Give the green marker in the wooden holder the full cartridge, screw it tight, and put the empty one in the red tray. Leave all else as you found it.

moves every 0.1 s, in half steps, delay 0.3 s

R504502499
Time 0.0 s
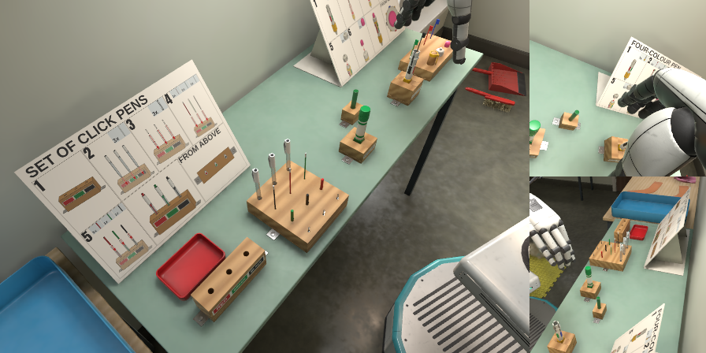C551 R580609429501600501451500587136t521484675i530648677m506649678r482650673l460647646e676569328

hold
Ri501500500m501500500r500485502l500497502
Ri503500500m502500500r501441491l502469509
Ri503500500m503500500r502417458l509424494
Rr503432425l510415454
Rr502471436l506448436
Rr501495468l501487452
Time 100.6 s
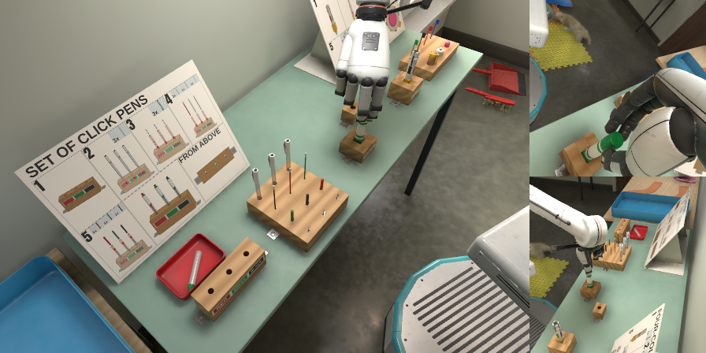C551 R552648419500600500483500402019t521545676i534586678m509585678r486557594l470555584e629558378

R506500500501516501500t501507498i499499498m500499498r500500497l500501498
R506500500500530500500t502512497i499498499m500498498r500500496l501500496
R504500499499544501500r500500496l501501496
R507498499500560503500t501508498i499495499m499496499r500500496l501501496
R507498499501576501500r500500496l501501496
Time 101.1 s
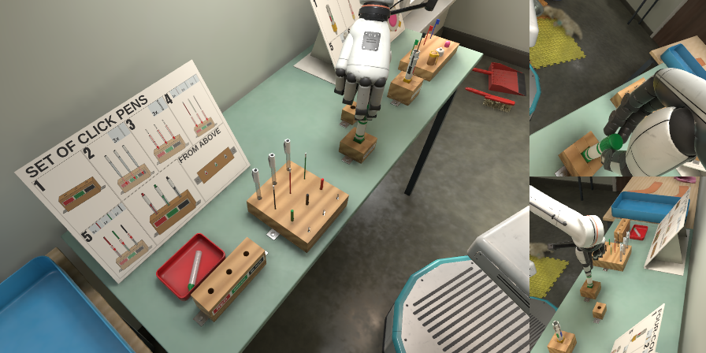C551 R553648418500600501474501403017t521545676i534583678m509583678r486557593l470555584e631556377

R507498499501590501500r500501496
R507498499501596504500t501508498m500496498r500501496l500501497
R509498497503592506500r500501496l500501497
R506498497504584504500
R506498497503572503500r499501497l500501497
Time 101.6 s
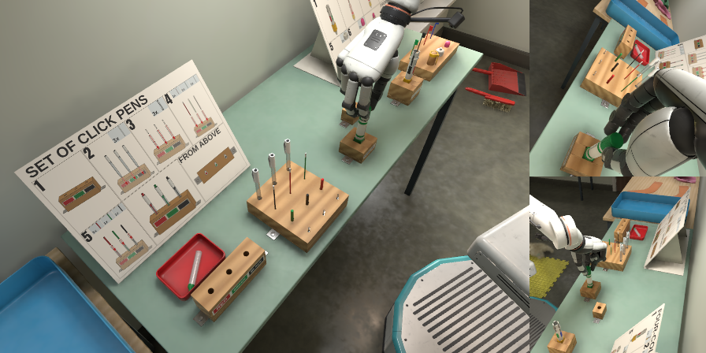C551 R553648418502600499422501437015t521547676i533583678m509583678r486557586l471557577e643549367

R506498500503560503500
R506498500503550503500r499502498l500501498
R504498499503548500500
R504498499503546500500
R504498499504540501500r500502499l500501500
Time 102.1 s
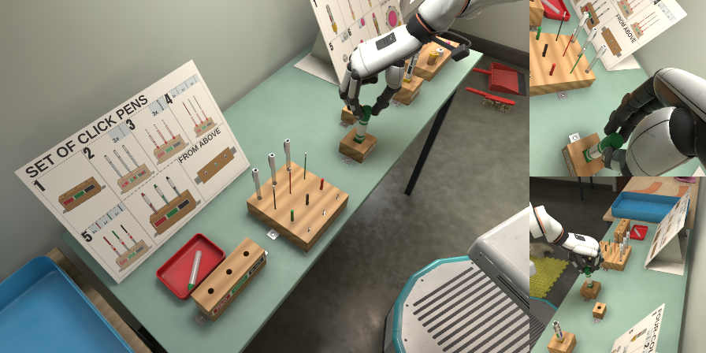C551 R553648418501600499400501506015t521547676i533583678m509583677r486558581l469558573e656543350

R506500497503534500500
R504500499503532500500
R504500501503534500500
R504498499500534500500
R504500499500532500500
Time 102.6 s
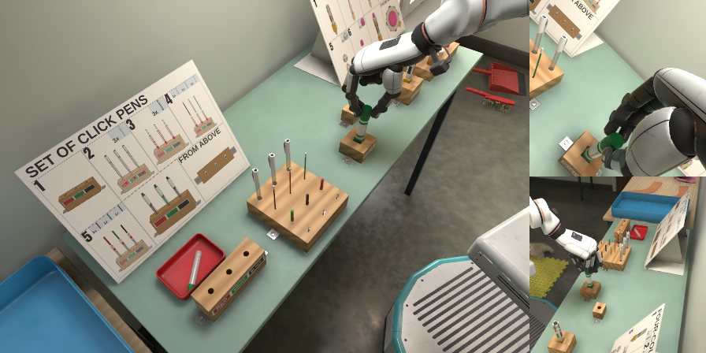C551 R553648418500600499411500545015t521547676i533583678m509583677r486561580l469560572e662542343

R504500501501534499500
R503500500501536499500
R504498499501536499500
R506498500501536499500
R504500501501540499500
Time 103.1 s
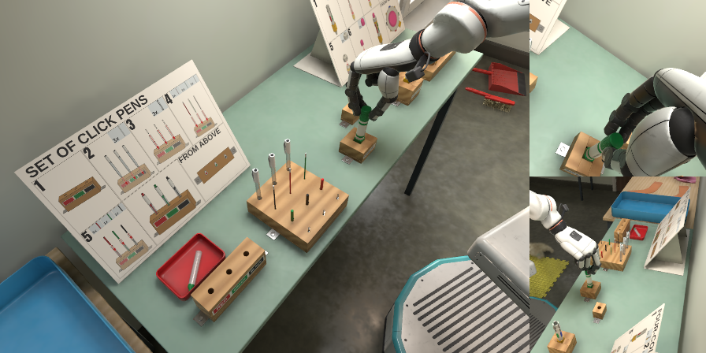C551 R553648417500600499430500572015t521547676i533583678m509583677r486561580l469560572e664542342

R503500500501554499500
R501500499500570497500
R501500499500582497500
R501502499500590497500
R501502499499594499500
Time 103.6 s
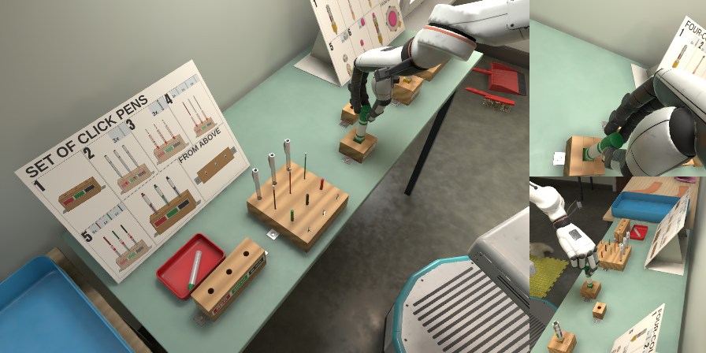C551 R553648418499600500471500596015t521547676i533583678m509583677r486561580l469560572e658543344

R501502499499598499500
R501504499497600497500
R501504499496602496500
R503504500496600496500
R504504499496600499500
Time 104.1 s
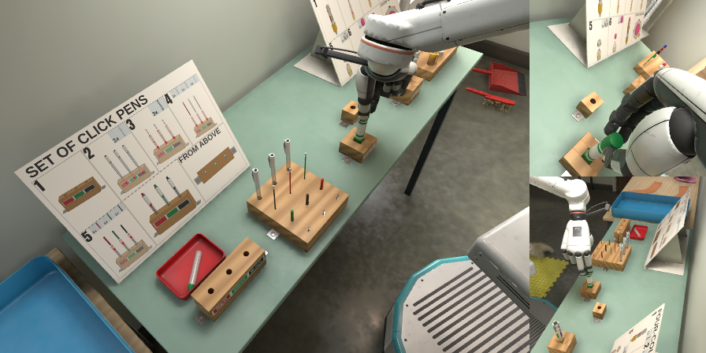C551 R552648418498600501547500588015t521547676i533583678m509583677r486561580l469560572e640546351

R506506497496600499500
R507506499496600499500
R507506499497600500500
R509506497496602501500
R507506496496598501500
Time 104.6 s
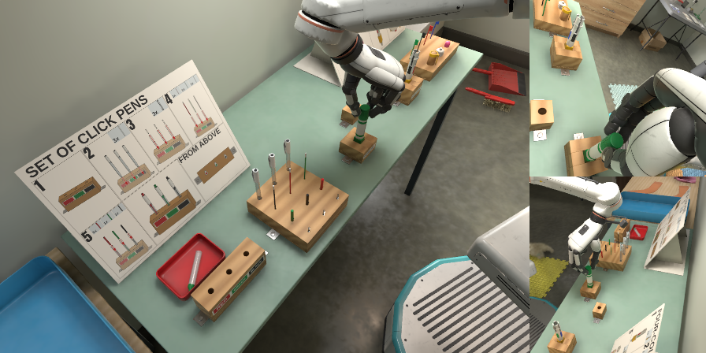C551 R552648418500600502599500512015t521547676i533583678m509583677r486561580l469560572e617558364

R509504497497590503500
R509502497497582503500
R506500497499576504500
R504500499499570504500
R506498497497556506500
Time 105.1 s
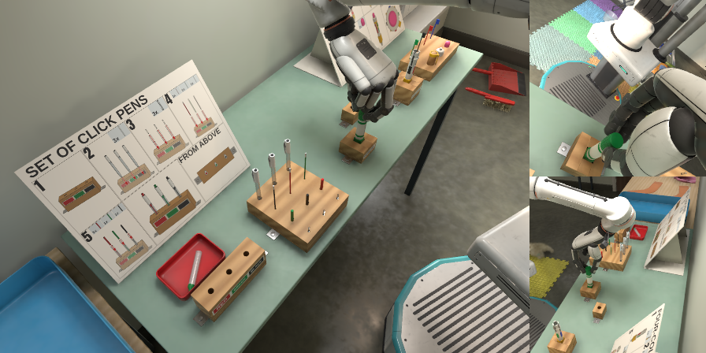C551 R552648419502600501569500428015t521547676i533583678m509583677r486561580l469560572e614566378

R506498497497538506500
R504498499500522506500
hold
R504500496500500503500
hold
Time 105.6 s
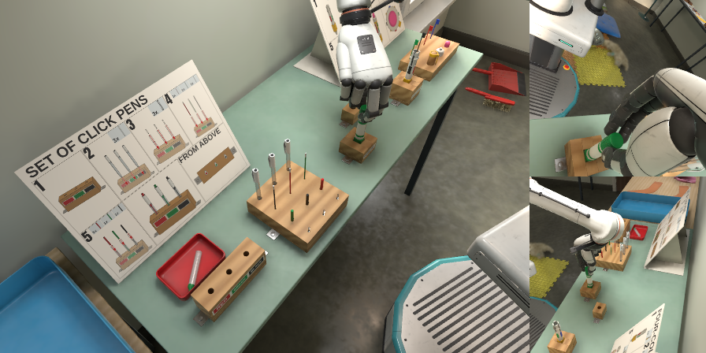C551 R552648419502600500518500402015t521547676i533583678m509583677r486561580l469560572e622563381

hold
R504500499500498500500t500507498m500498499
R504500499500496500500t500503500i500498500m500499500
R504500499499490501500t500499500i500501500m500501500
R504500499499482501500
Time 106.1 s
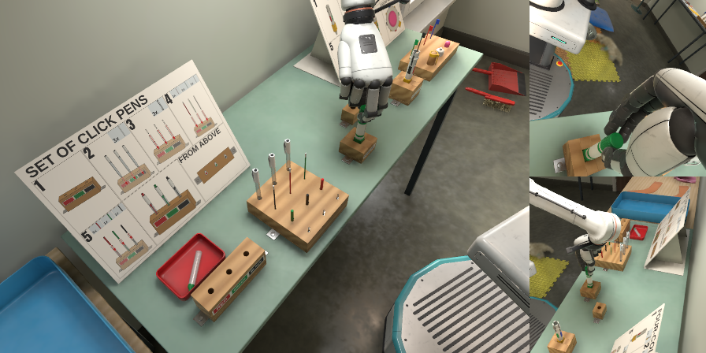C551 R552648418500600500515500401015t521547676i533583678m509583677r486561580l469560572e623562380

R506502497500470500500t500498500i500502500m500502500
R506502494501456499500t500498500i500503500m500502500
R506502494501438499500t500496500i500504500m500504500
R504504493501424499500t500497500i500505500m500505500r500499502l500499502
R504506493501416499500t500499500r500496505l501497504
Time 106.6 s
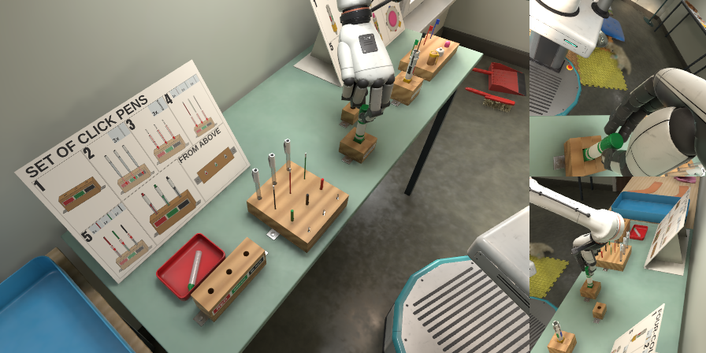C551 R552648419500600500529500404019t521545676i534585678m509585678r486561580l469560572e621564380

R506504494500410497500r500495506l501497508
R509502494501404496500m500501500r500498508l501499504
R507502496503400497500r500500506l500500502
R507502496504398499500r500501505l500500502
R507500499504398499500r500500503l500500504
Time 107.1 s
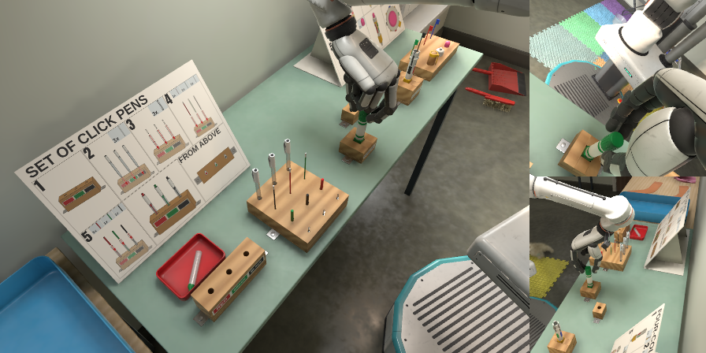C551 R552648418499600499585501447028t521542676i534591678m509590678r486557585l469557577e614565375

R507498499504400499500r500500503l501500502
R504498499504400499500l501500502
R504498499503400500500l501500502
R506496497503398500500l500499502
R507496499503398500500
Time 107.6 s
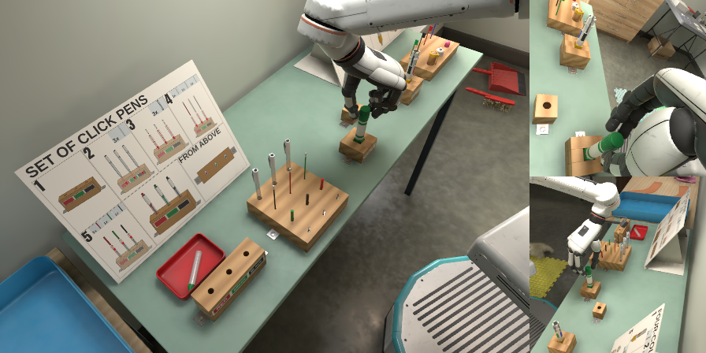C551 R552649418499600499592501539028t521542676i534591678m509591678r486557592l469557582e622555360

R507496499501398501500l500499501
R507498499503400503500
R507496499503404503500
R507496499501418504500l501500500
R506496500501438504500
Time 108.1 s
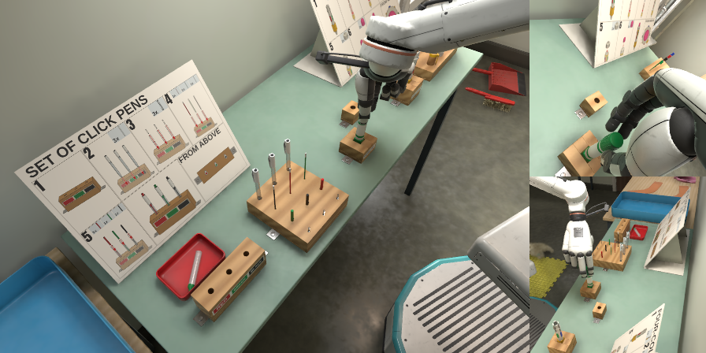C551 R552649418501600499511501599028t521542676i534591678m509591678r486557594l469556584e651543347

R506498500501448504500
R506498500500450503500
R506498500500456503500
R506496500500462503500
R507498502500466503500
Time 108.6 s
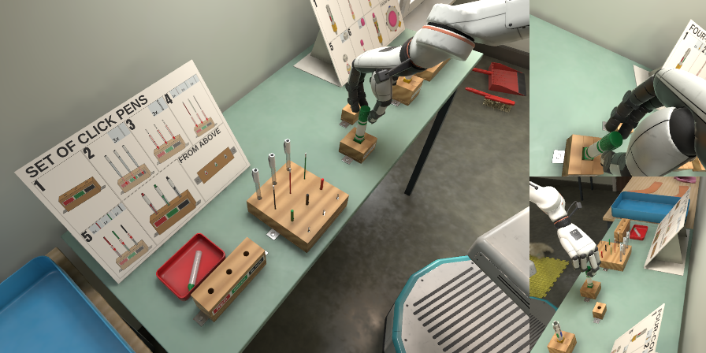C551 R553649418501600500451500587028t521542676i534591678m509591678r486557594l470556584e662542343

R507498502499468504500
R507500502497468503500
R507500504499466501500
R506500503499466501500
R507500502499466501500
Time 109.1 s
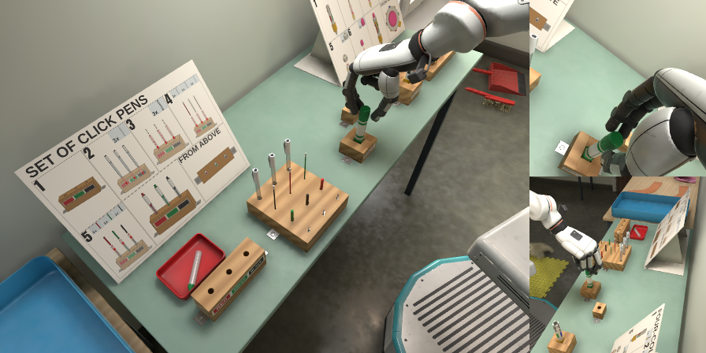C551 R553648417500600501420500561028t521542676i534591678m509591678r486557594l470556584e663542342

R506500503499464501500
R506500503499464501500
R504500501499464501500
R504500501499460501500
R507502502499450501500
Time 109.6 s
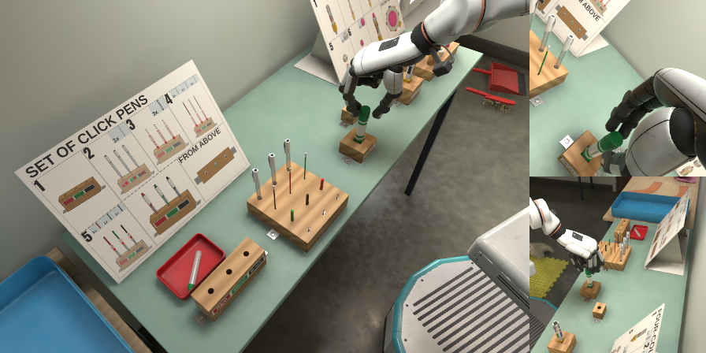C551 R553648418501600501406500534028t521542676i534591678m509591678r486557594l470556584e661543344

R507502502499442501500
R506500503497436500500
R504502501499424499500
R503502500499414499500
R504502501497408497500
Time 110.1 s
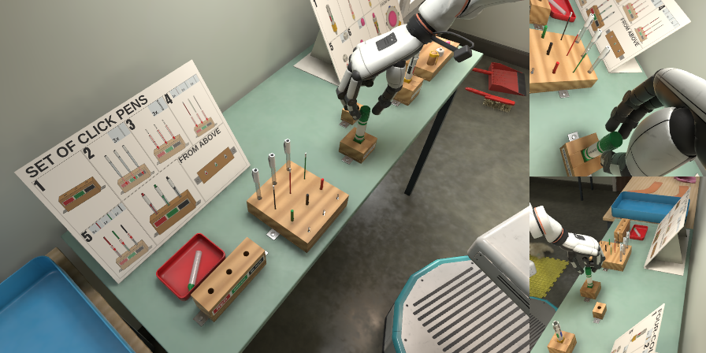C551 R553648418500600502400500490028t521542676i534591678m509591678r486557594l470556584e655543352

R503502503497402497500
R501504501497410497500
R501504499499424496500
R503502497499444496500
R503502497499462496500
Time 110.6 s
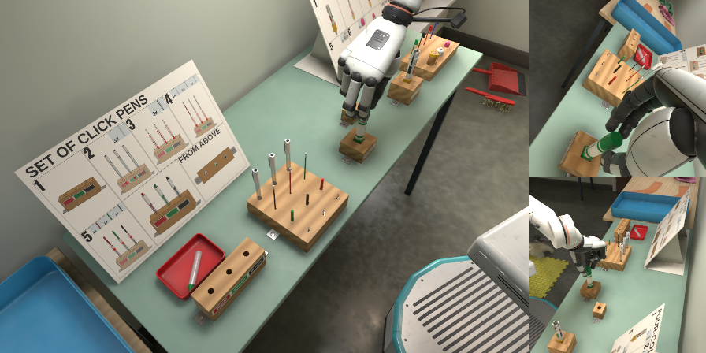C551 R553648419498600502440500420028t521542676i534591678m509591678r486557594l470556584e640550370

R504502499499480496500
hold
hold
Rt501501500i500497499m500499500
Rt501504500i500494499m500495500
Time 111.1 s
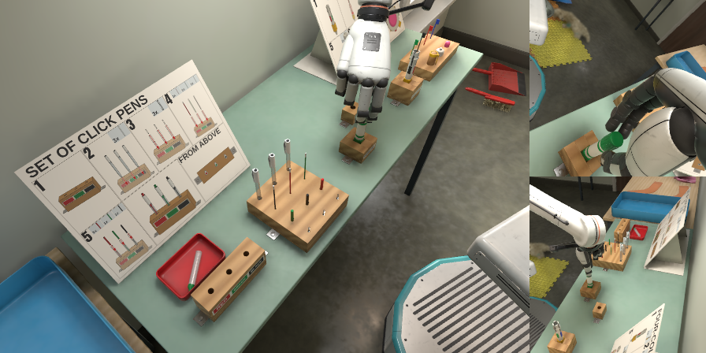C551 R552648418499600501484501401028t521542676i534591678m509591678r486557594l470556584e629558378

R504500499500502500500i500495500
R504500499500504500500t500504500i500496500m500495500
R504500499500504500500t500503500i500496500m500495500
R504500499500506500500t499500500i500495500m500495500
R504500499500512500500t500501500i500499500m500499500
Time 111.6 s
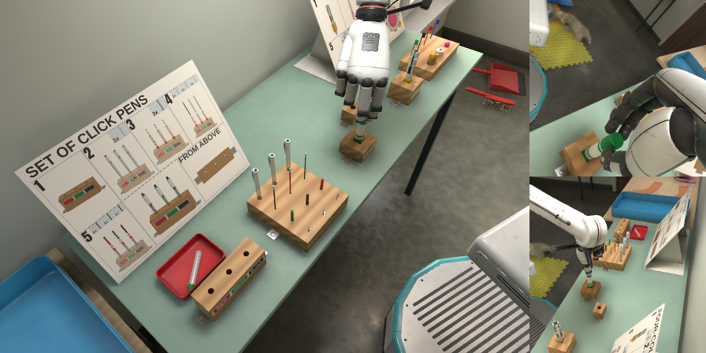C551 R552648419500600500483500401020t522545676i534586678m509587678r486557594l470556584e629558378

R504500499499518501500t500507498i499499499m500499498r500500498l500500499
R504500499499528501500t501513497i499498499m500497498r500500496l501500496
R507500499501542501500t501513496i499496498m500495497r500500496
R507498499501560501500t502511497i499494498m499494498r500500496l501501496
R507498499500576503500m499493498r500500496l501501496
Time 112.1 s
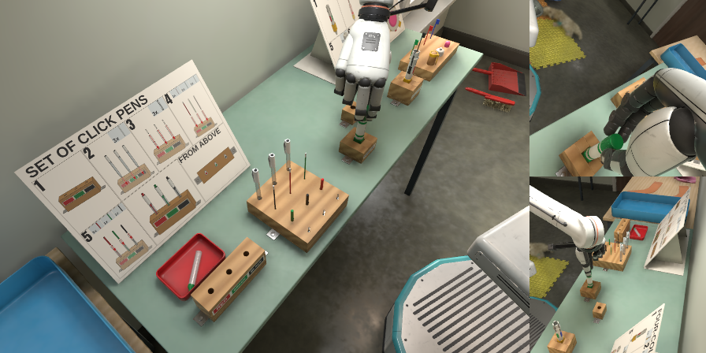C551 R552648418500600500474500404017t521546677i534583678m509584678r486557593l470556584e631557377

R507498499500590503500r500500496
R507498499503594503500r500501496l500501497
R506498497503592503500t501511497r500501496l500501497
R506498497503584503500
R507498499504572504500r499501497l500501497
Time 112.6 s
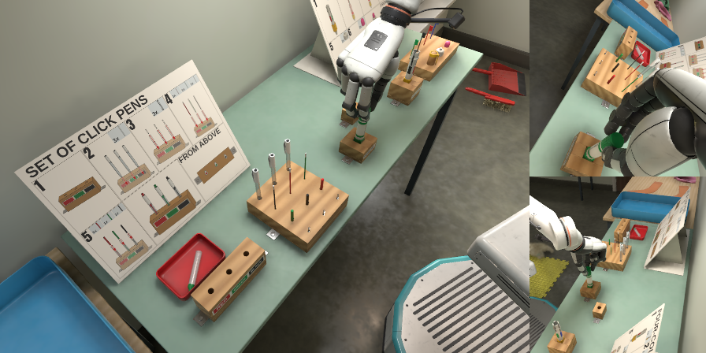C551 R553649418501600499423501436014t522548676i534584678m508584678r486557586l470557578e643549367

R506498500504560504500
R506498500503552503500r499502498l500501498
R504498499501550501500
R504498499503546500500
R504498499503540500500r500502499
